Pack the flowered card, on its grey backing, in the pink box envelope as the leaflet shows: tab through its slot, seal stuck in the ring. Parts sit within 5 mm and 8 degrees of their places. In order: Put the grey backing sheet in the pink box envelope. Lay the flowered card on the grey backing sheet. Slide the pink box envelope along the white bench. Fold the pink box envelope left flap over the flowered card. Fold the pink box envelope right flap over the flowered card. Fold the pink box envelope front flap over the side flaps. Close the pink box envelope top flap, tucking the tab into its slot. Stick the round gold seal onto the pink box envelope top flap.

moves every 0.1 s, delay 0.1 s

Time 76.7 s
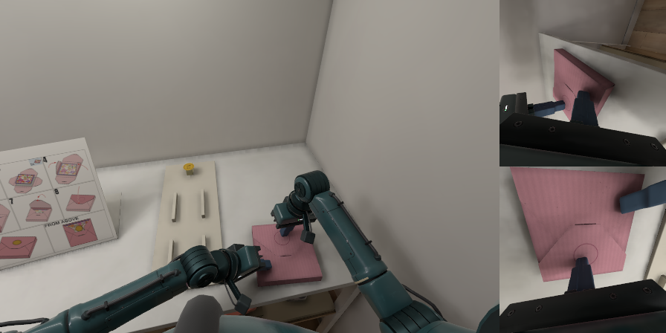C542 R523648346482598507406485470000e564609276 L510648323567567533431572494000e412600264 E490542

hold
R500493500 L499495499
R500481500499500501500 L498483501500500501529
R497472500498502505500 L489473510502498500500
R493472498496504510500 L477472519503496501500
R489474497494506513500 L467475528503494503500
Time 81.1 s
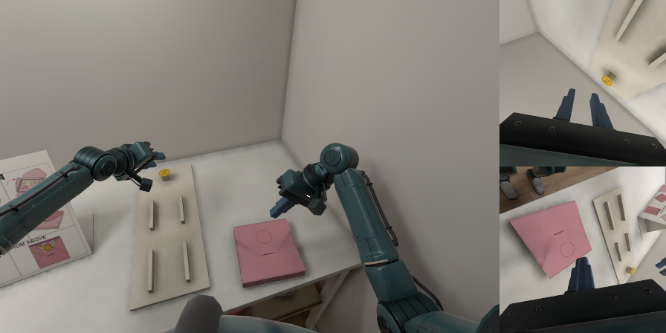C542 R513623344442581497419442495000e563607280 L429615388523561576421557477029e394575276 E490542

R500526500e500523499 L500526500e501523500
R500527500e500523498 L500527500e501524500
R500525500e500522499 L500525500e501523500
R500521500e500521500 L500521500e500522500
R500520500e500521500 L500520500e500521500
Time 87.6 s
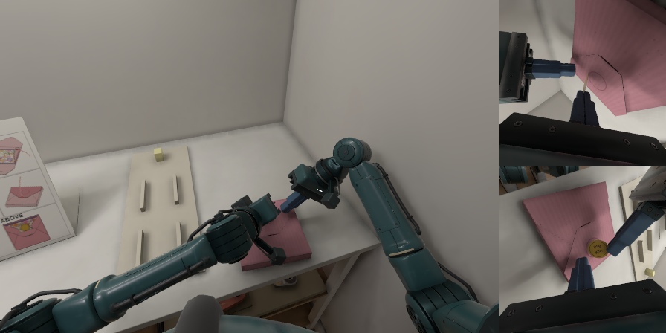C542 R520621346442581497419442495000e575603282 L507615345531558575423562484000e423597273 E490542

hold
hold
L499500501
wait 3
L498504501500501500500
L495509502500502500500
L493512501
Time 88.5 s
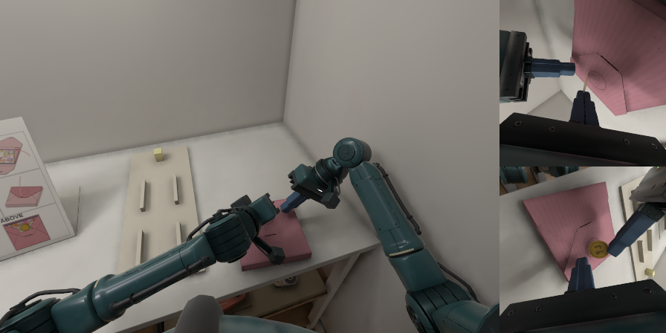C542 R520621346442581497419442495000e575603283 L506616345532558575423562485000e423597273 E490542

R498500500 L493512500
R492502498 L495510499
R484503496500501500500 L497508500
R480504495 L498508500
R480504495 L499507500
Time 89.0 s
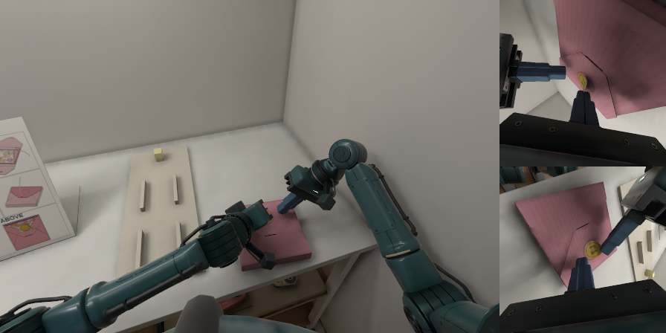C542 R517621346442582497419442496000e573604282 L503621345533558574423562486000e420598271 E490542

R487505497 L499505500
R493506499
R498507500
R499507500
hold
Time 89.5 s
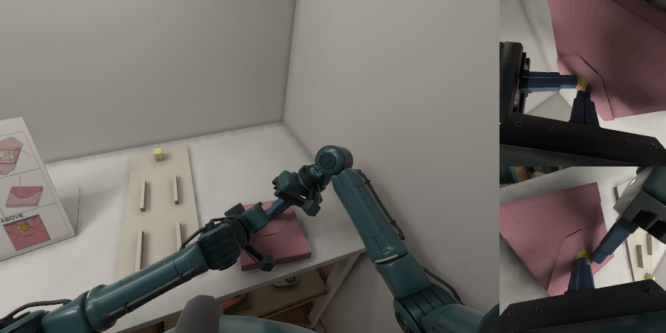C542 R511624344442581497419442496000e570605282 L503623345533558575423562486000e420599270 E490542

R500506500 L500502500
hold
hold
hold
L500502500499500501510
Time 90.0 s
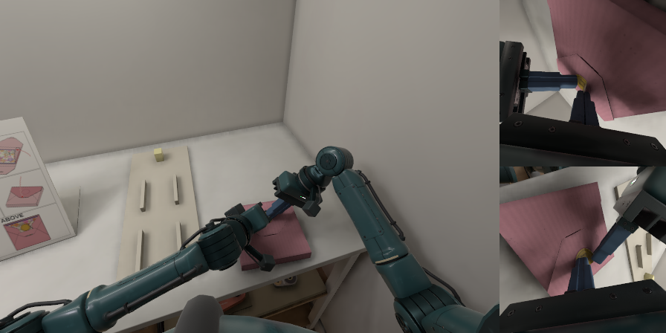C542 R511624345442581497419442496000e570605282 L503623345533558575423562486000e420599270 E490542

L500502500499500501507
hold
hold
L497502500
L494501499
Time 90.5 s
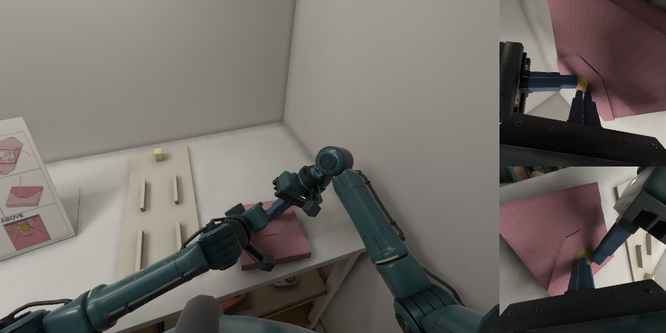C542 R511624344442581497419441496000e570605282 L503623345533558575423562486004e420599270 E490542

L485496496497501500537
L474490492493504501500e470485503
L470484491489507501500e463476508
L470483489486509501500e464472509
R500504500 L472483488485510501500e467471507
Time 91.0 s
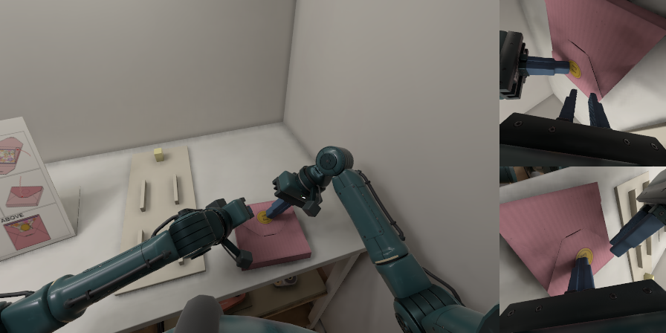C542 R511624344441581497419441496000e570605281 L493618342537566565421559484027e410594271 E490542

R500499500 L473482488485510501500e470471506
R496497499 L473482488485510501500e473471504
R489498498 L472482487485510501500
R488501498 L478485489488508501500
R494506499 L489492495
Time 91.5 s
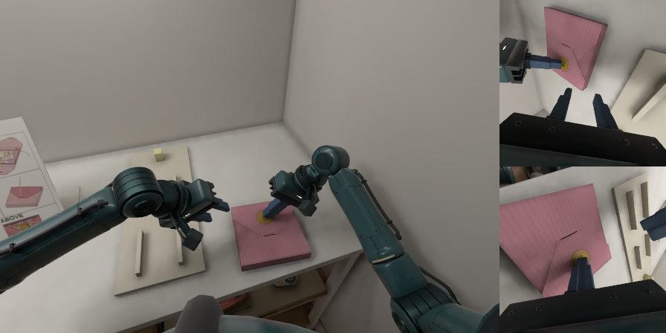C542 R508623344442581497419442496000e569605282 L478609335544581539417554483041e394579273 E490542

R499507500
hold
R500504500
R500500500
R497498499
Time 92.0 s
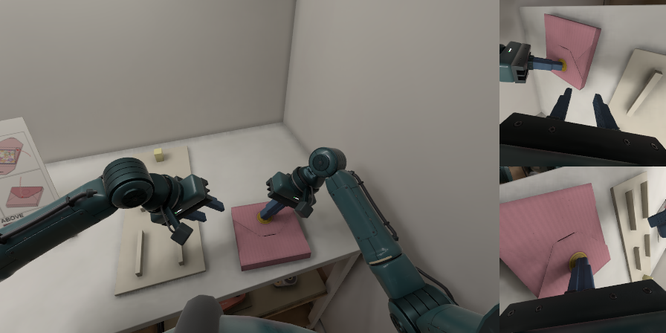C542 R507624344442581497419442496000e568606282 L477608335545582536417553483041e392577273 E490542

R491498498
R489500498
R494505499
R499507500
R501506500
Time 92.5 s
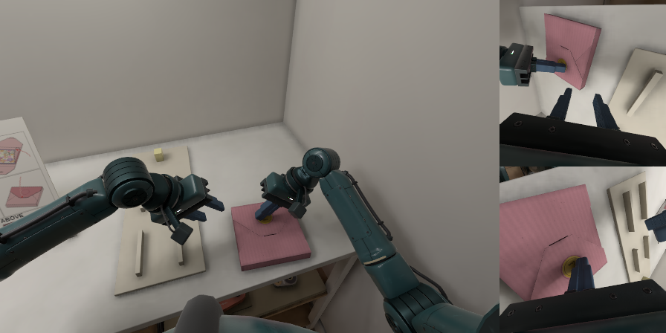C542 R504624343442581497419442496000e567606282 L477608335545582536417553483041e392577273 E490542

hold
hold
hold
R500497499
R500488502500500498540
R501480514501497498540
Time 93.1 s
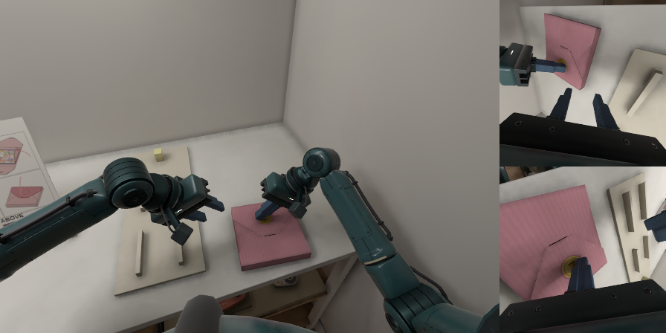C542 R504623343442581497419442496000e567606282 L477608334545582536417553483041e392577273 E490542

R504479528503492498540
R506483541504488497540 L500500500
R507485550505485496533
R507486553505485496500
R506487551505486497500
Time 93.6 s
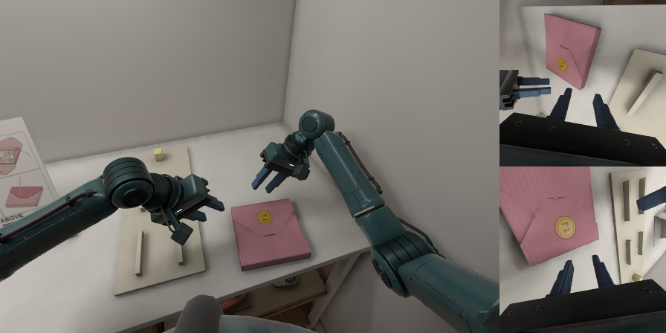C542 R506614362448585492418447477040e564594299 L477608334545582536417553483041e392577273 E490542

R504491534504490498500
R502495516
R501500503501499499500
hold
hold
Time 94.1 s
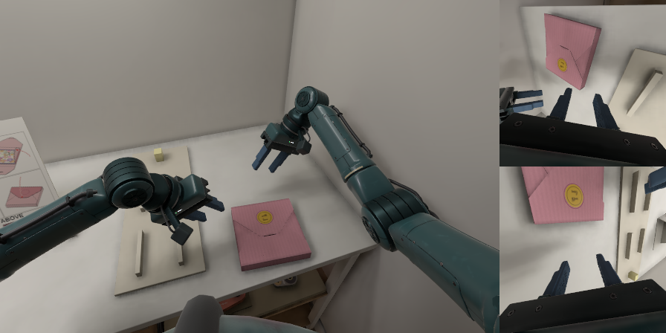C542 R508611374451587489420451465051e559581311 L477608334545582536417553483041e392577273 E490542

hold
hold
hold
hold
hold
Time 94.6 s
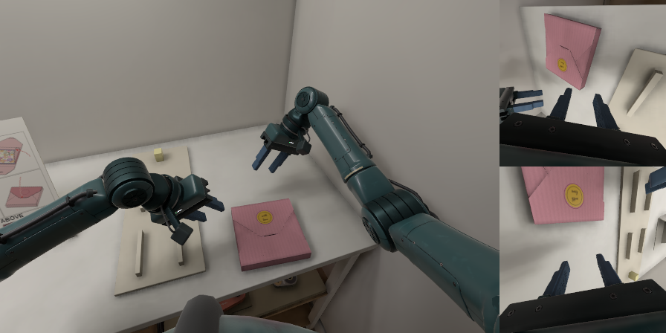C542 R508611374451587489420451465051e559581311 L477608334545582536417553483041e392577273 E490542

hold
hold
hold
hold
hold
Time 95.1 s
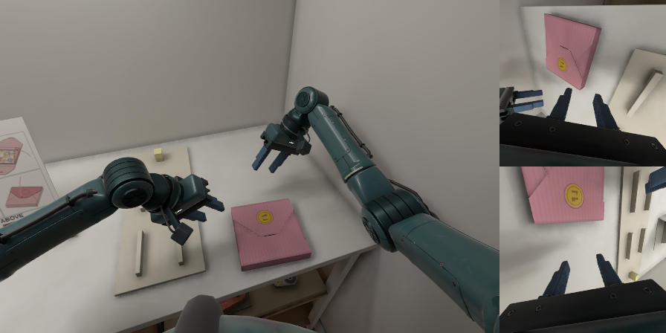C542 R508611374451587489420451466051e559581311 L477608334545582536417553483041e392577273 E490542

done
